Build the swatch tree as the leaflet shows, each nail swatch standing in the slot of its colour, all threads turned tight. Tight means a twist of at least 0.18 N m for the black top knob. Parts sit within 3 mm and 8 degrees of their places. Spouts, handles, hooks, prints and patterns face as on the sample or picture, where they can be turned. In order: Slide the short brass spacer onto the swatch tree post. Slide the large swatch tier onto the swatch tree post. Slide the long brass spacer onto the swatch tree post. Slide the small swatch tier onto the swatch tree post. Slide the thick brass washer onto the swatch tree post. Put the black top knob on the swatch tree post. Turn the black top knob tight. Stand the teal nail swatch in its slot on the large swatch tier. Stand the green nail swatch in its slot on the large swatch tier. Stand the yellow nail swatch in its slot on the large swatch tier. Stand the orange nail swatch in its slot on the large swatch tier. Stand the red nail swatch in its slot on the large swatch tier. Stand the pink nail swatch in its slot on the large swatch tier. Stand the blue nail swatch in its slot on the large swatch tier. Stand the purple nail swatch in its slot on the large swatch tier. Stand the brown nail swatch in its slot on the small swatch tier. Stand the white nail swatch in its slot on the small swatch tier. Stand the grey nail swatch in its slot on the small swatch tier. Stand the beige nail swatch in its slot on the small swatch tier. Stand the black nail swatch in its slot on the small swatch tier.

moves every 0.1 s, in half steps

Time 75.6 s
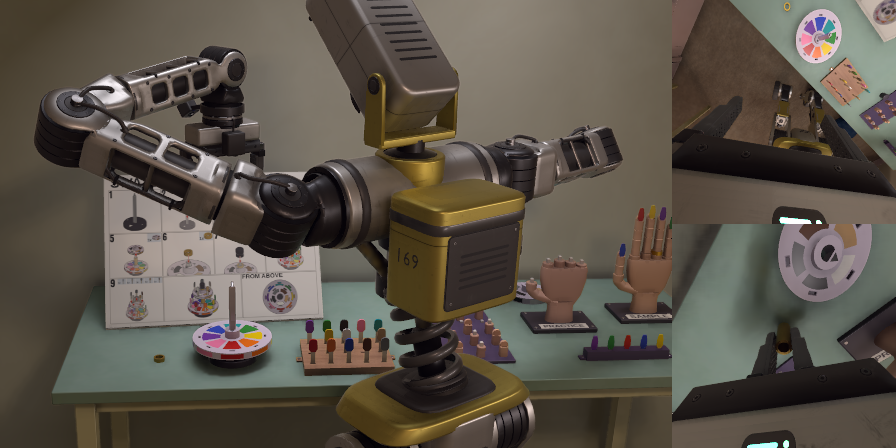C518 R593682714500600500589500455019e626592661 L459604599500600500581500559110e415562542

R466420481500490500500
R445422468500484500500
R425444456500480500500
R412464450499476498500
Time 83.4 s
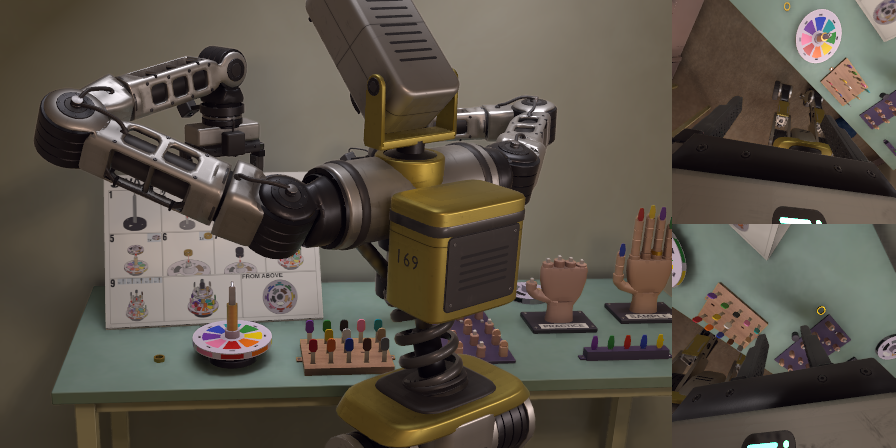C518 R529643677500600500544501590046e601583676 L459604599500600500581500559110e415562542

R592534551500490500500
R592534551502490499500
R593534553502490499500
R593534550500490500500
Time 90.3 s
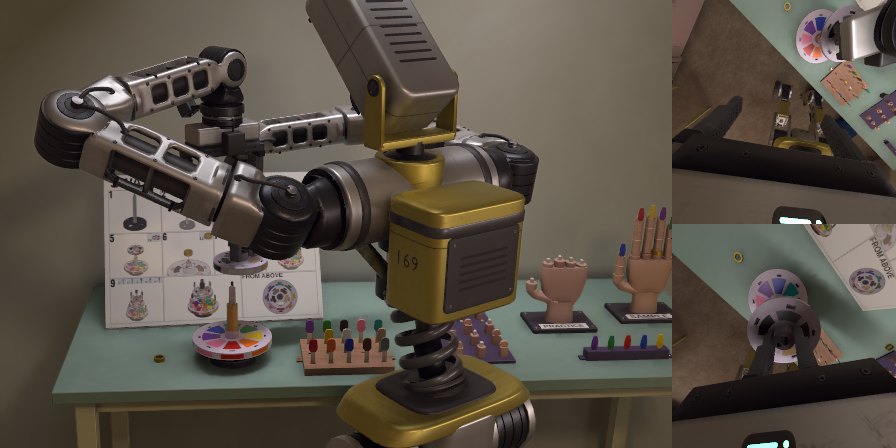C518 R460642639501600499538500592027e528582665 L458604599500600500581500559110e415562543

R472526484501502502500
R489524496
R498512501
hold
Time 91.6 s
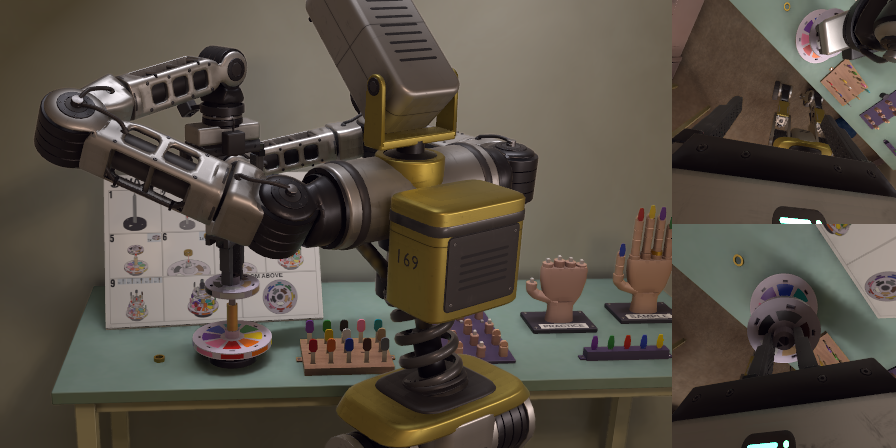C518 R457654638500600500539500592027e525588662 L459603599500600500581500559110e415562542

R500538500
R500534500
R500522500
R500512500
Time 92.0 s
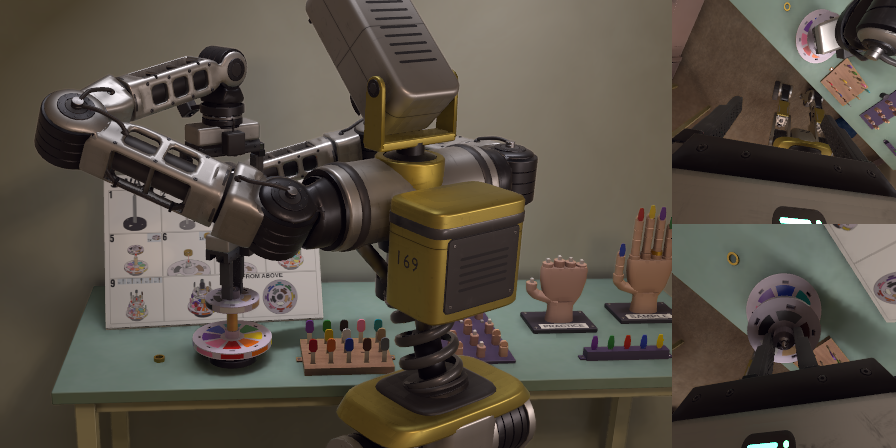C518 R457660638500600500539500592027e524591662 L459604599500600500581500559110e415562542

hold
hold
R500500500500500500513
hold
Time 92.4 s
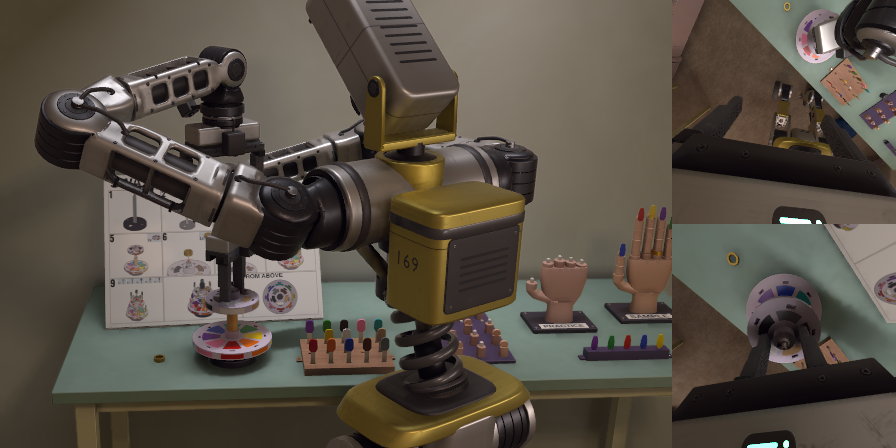C518 R457660638500600500539500592040e524591662 L459604599500600500581500559110e415562542

hold
hold
R501496502
R501476502
R506456501500498500500 L498502501
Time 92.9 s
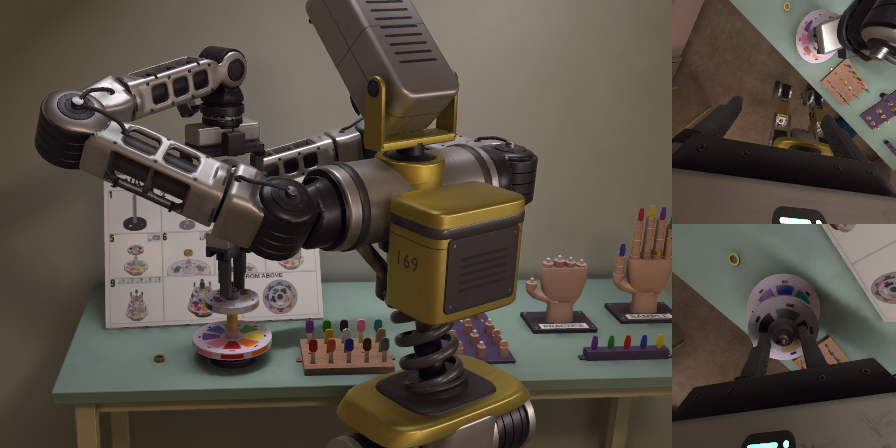C518 R458657638500600500538500592040e524590662 L458604599500600500581500559110e415562542

R525450508500490500500 L491518508499494498500
R550458516500482500500 L481538515496486498460
R577480527500472500500 L469562525493476495460
R598500534499464498500 L460578533494470492460
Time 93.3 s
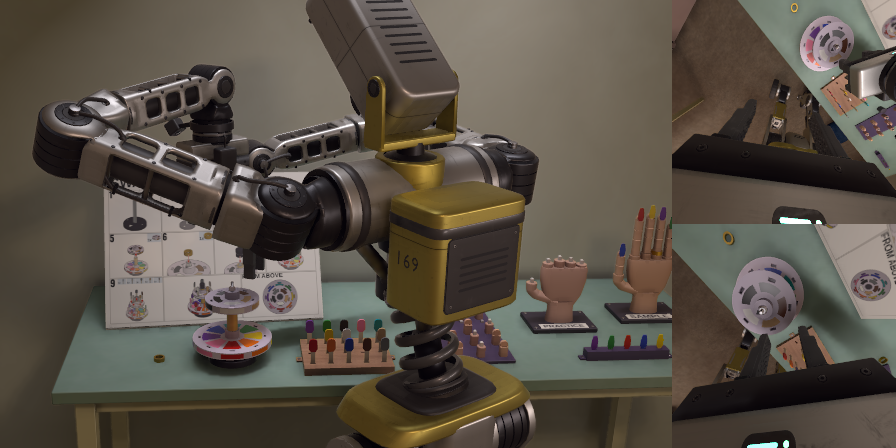C518 R470650642499600500523500597040e533584669 L454614603503600497573500569070e414566544

R607512536499462498500 L455586537492468491465e489534515
R608514533500460500500 L457588538494468492500
R608514533500460500500 L458588537494468492500
R609514535500460497500 L458588537494468492500
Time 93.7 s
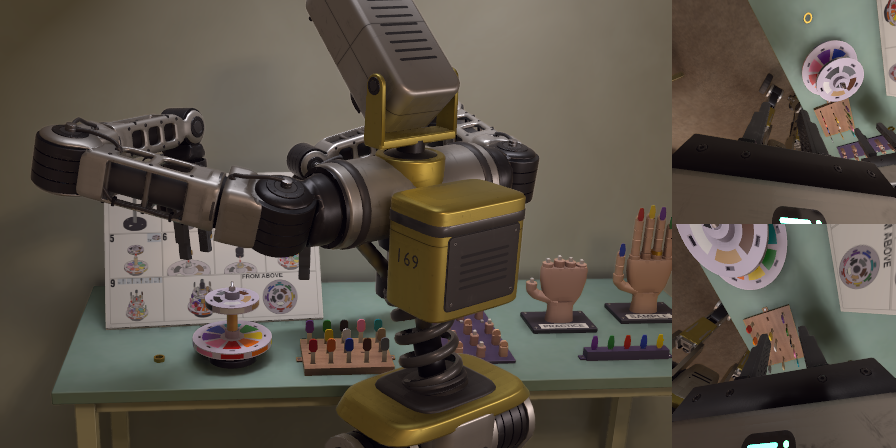C518 R493653649499600500494500600040e555584679 L444633611511599493554500584039e412574547

R607514536500460497500 L457586538495466491500
R605514536500462497500 L457586538497466490500
R599512532499464498500 L455586540497468490500e499538527
R588510528500468500500 L455586540497468490500e501534530
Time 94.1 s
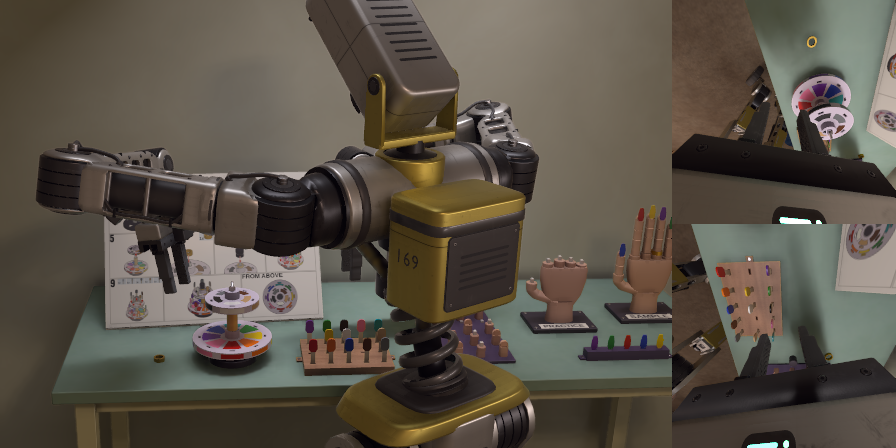C518 R515656657500600500466500594040e579586681 L434651619521598493532500595039e411583553

R565510522500476500500 L458586540497468490500
R543506514502484499500 L458586540500466490500
R521504506500492497500 L456586541501466489500
L459584542501468489500
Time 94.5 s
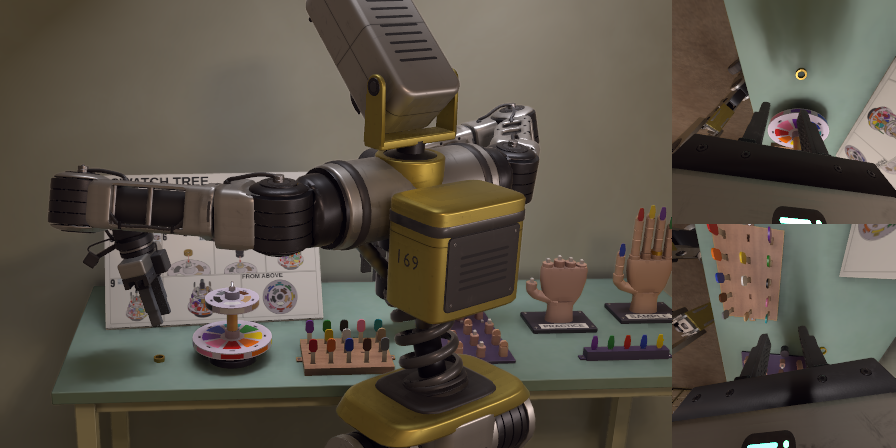C518 R523657659500600500457500590040e591586679 L425670627530595498507500600039e412593560

L468582537501474492500
L480574529501480494500
L494554518502488496500e512530524
L504536507502494499500
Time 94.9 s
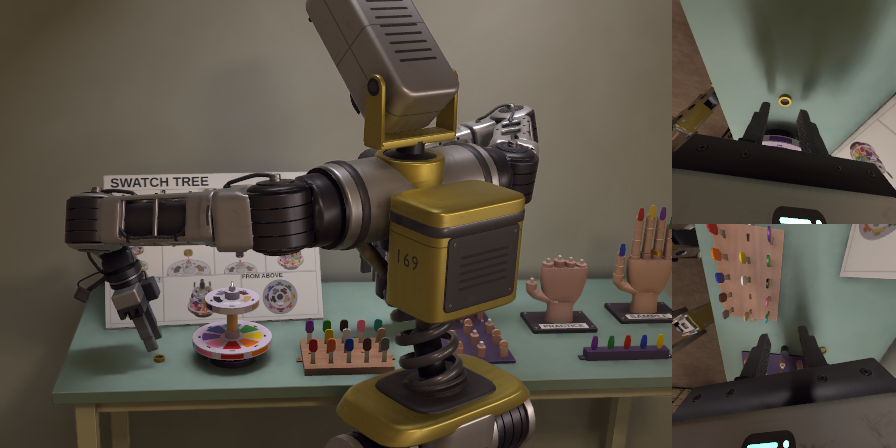C518 R523657659500600500457500590040e590587680 L422684632534594502495500600039e415603567

L504518502
hold
hold
hold
hold
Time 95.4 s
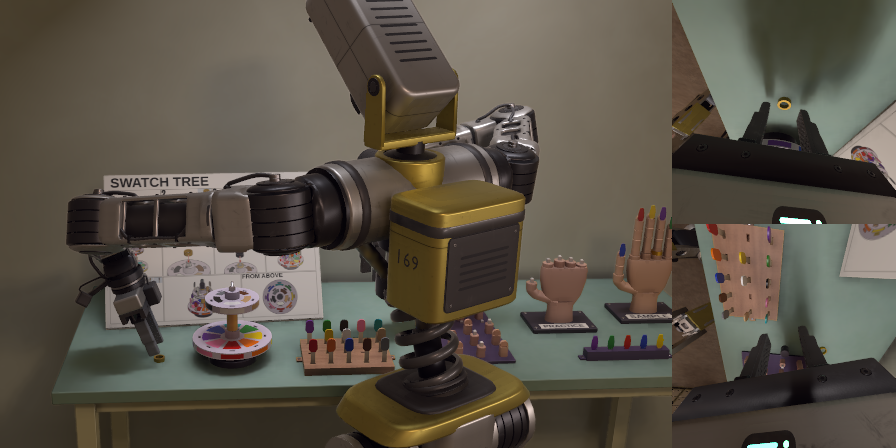C518 R523657659500600500457500590040e590587680 L422686633534594502494500600039e415603567

L506510501
L508522501
L511524501
L508518501
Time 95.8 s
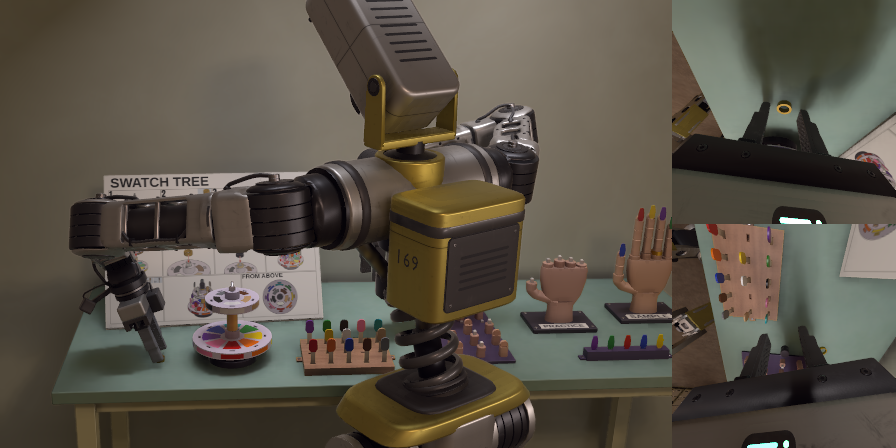C518 R523657659500600500457500590040e590587680 L424690633534594502494500600039e416605568

L506512501
hold
hold
L497498500500500500474
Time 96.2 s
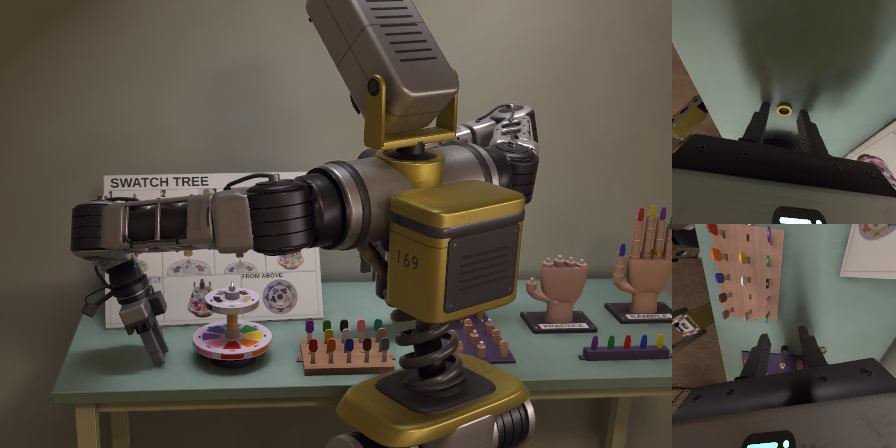C518 R523657659500600500457500590040e590587680 L425691633534594502494500600039e417606568

hold
L500500500
hold
L500496500
L500476500
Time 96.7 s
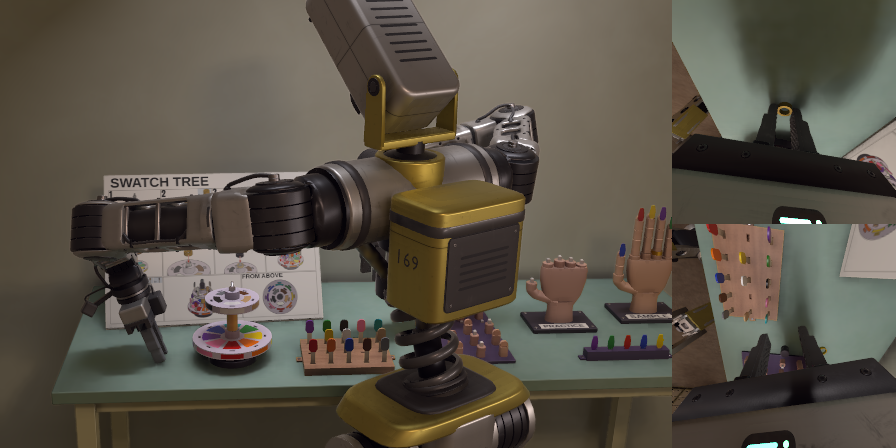C518 R523657659500600500457500590040e590587680 L424690633534594502494500600019e416606568

L503448500
L511420501e486454483
L524402504e486444480
L538398505e490444485
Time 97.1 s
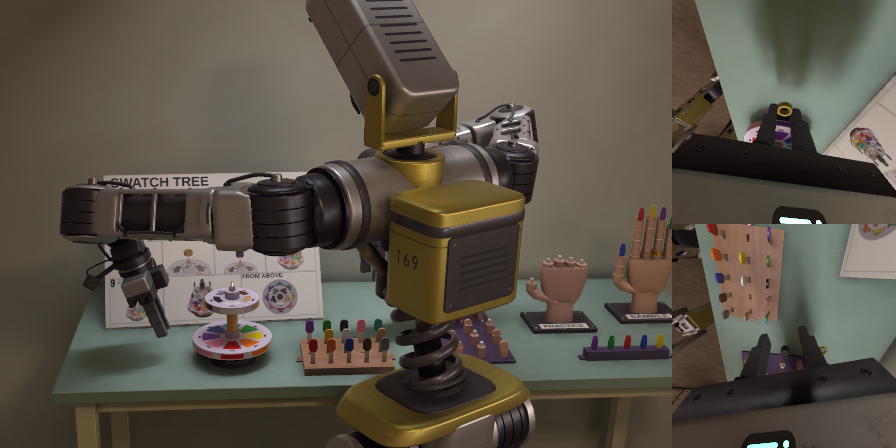C518 R523657659500600500457500590040e590587680 L427675633534594502494500600019e414597565

L550402508e494448489
L563408510
L576418510
L585428513
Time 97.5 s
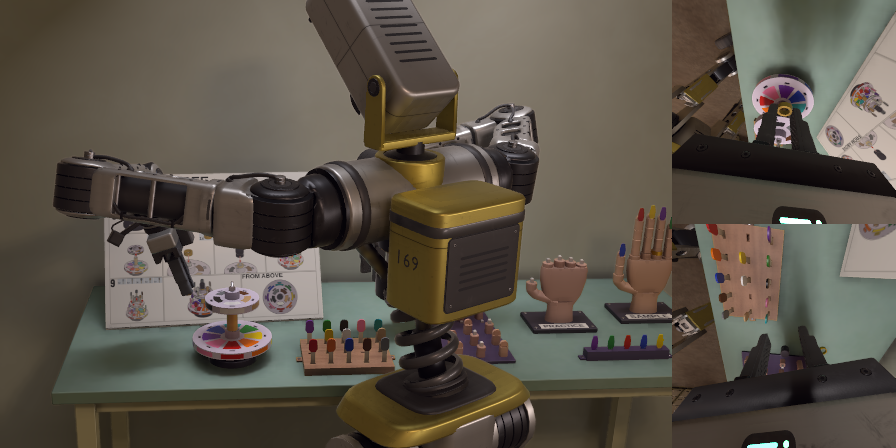C518 R523657659500600500457500590040e590587680 L440655635534594502494500600019e413587564

L585440513
L575458513
L562478509e509482521
L538504505
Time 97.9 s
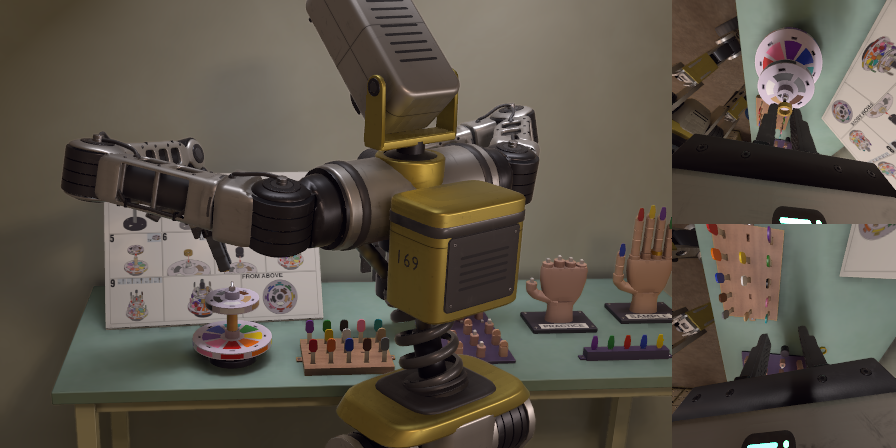C518 R523657659500600500457500590040e590586680 L456646637534594502494500600019e415582569

L518520503
L506520501
L500508500
hold
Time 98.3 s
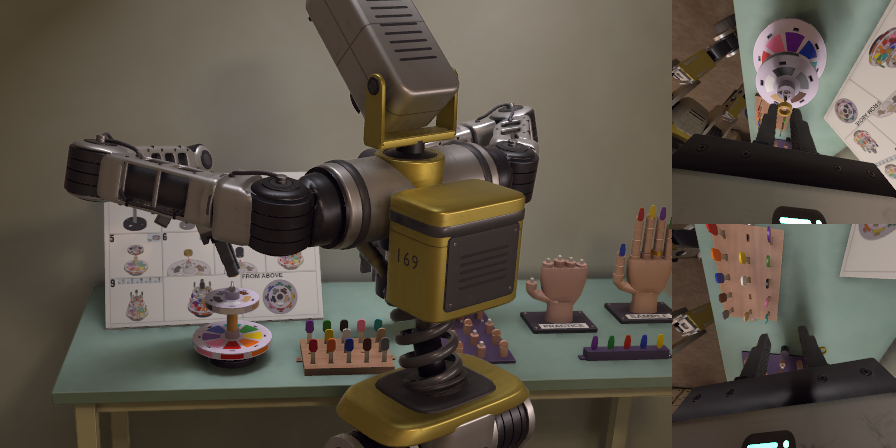C518 R523657659500600500457500590040e590586680 L458649638534594502494500600019e416583570

hold
L500508500
L500516500
L500518500
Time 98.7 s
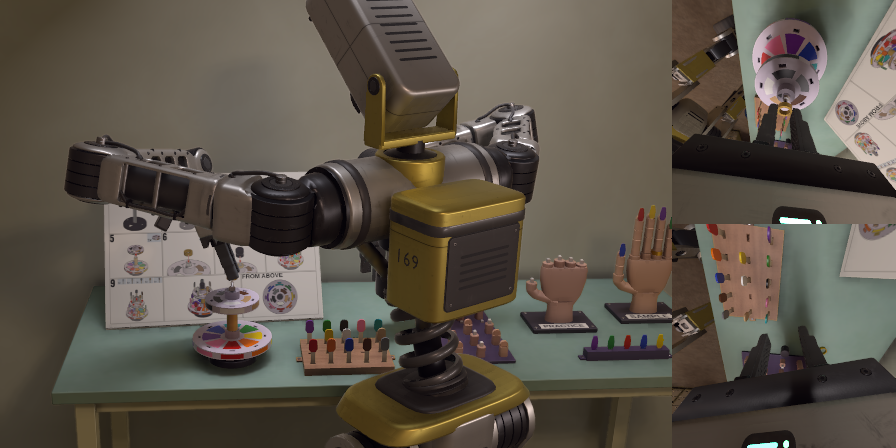C518 R523657659500600500457500590040e590586680 L458651638534594502494500600019e416584570

L500518500
L500518500
L500518500
L500516500
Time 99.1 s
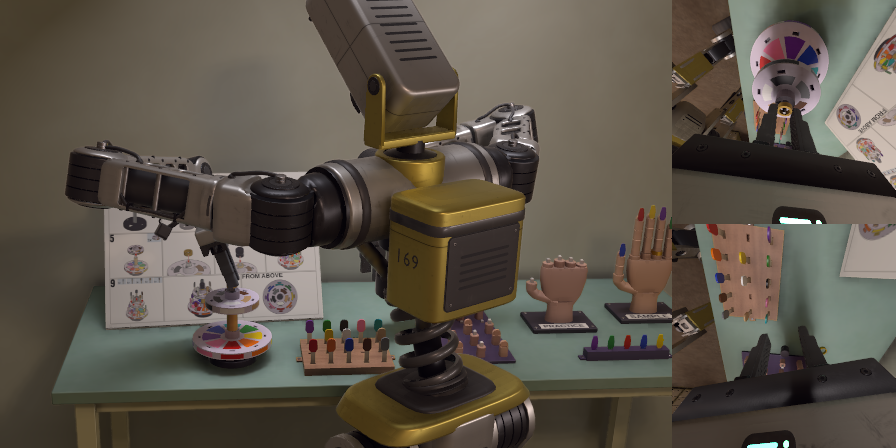C518 R523657659500600500457500590040e590586680 L458655638534594502494500600019e416586571

L500514500
hold
hold
hold
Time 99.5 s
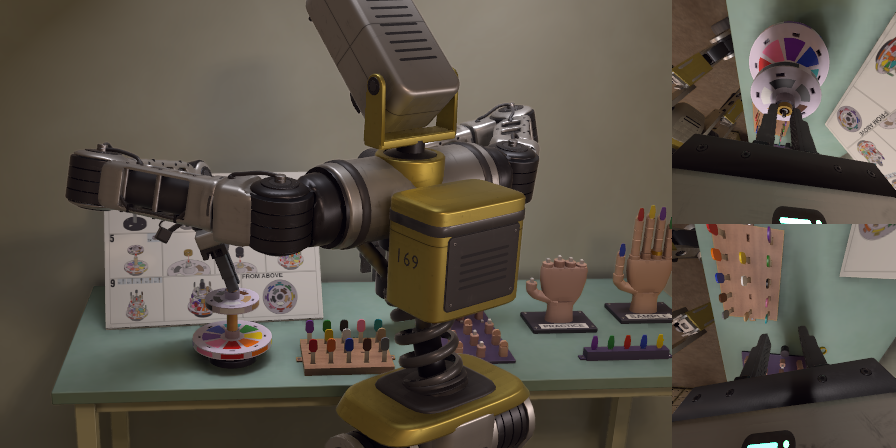C518 R523657659500600500457500590040e590586680 L458656638534594502494500600019e416587571

L500500500500500500513
hold
hold
hold
R503490500 L496490501
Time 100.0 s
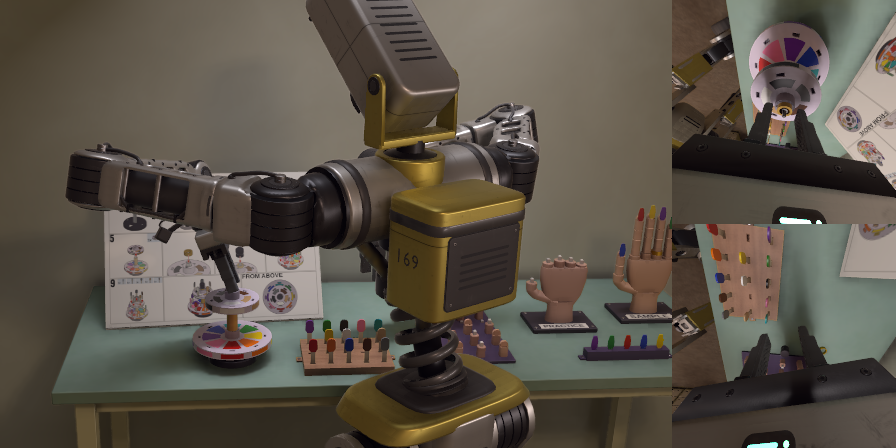C518 R523657659500600500457500590040e590586680 L458656638534594502494500600032e416587571

R507474502500502500500 L489472499
R521478506500506500504 L472458500501496502500
R542504510500512500500 L450454499499492506500
R558534514500516500500 L426470501498484510500e494478477
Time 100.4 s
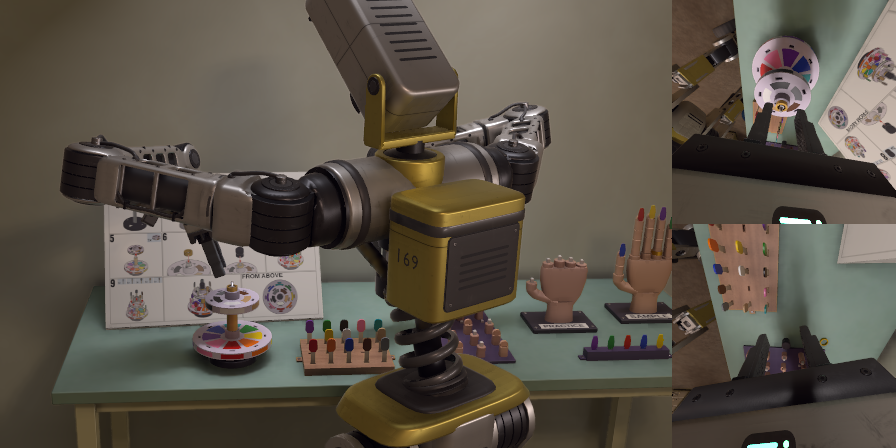C518 R529655661500600500463500593044e596586678 L450647638531595503490500600032e415584568

R571556517500520500500 L408496501497476513500e494484477
R576566517500524500500 L396514500497472515500e493496479
R579568518500524500500 L392520501496472517500e497498490
R572568516500520500500 L393522500496472517500
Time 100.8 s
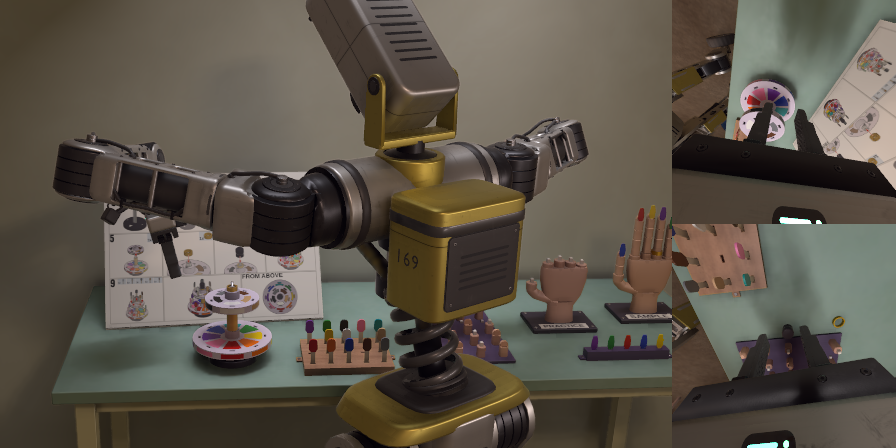C518 R546669665500600500479500598044e612591671 L428650638520598506470500595032e414582564

R558568514500516500500 L393520500496470517500
R539560509500512500500 L392520498493470516500
R518544506 L393520500493472516500
R504528502 L399518500491474515500
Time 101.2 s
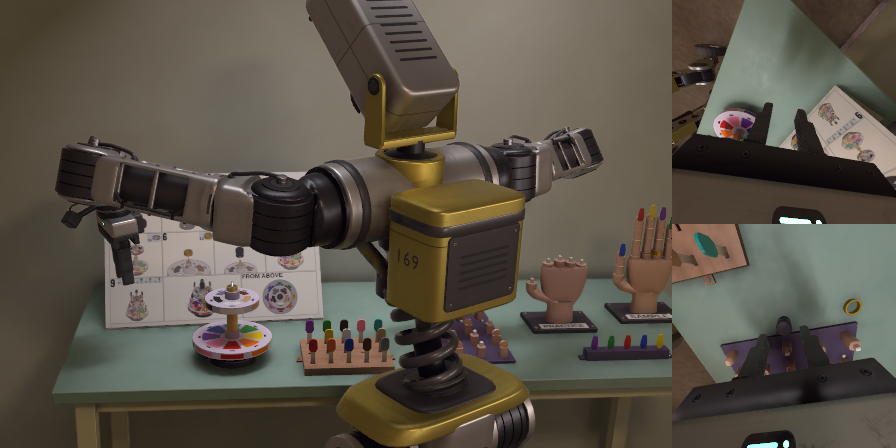C518 R552681666500600500486500599044e618595667 L405654638507600504450500587032e414584566

R500512500 L408516498493476514500
L428514500493480511500
L450510499496486508500e509502524
L473504499498492504500
